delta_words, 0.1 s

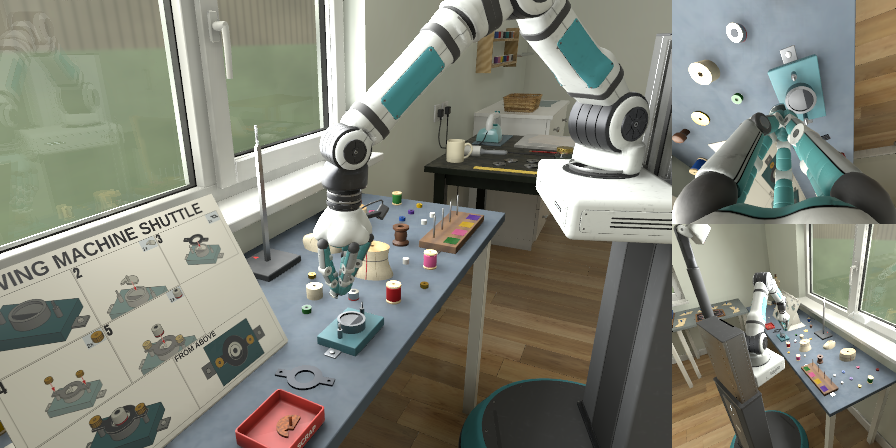R -3 408 781, -5 100 1, -23 0 -97, 1, tips 0 -7 148, 7 -1 151, 3 8 151, -6 8 148, -8 -2 150. Base. Camera 506, -1 35 94, 100 3 0

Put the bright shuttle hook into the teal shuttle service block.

R left 6 down 3 near 33 tipnear 1 cw 1 tipright 3 close 1t499506497i492503496m493489494r505495496l510504495 B500500500
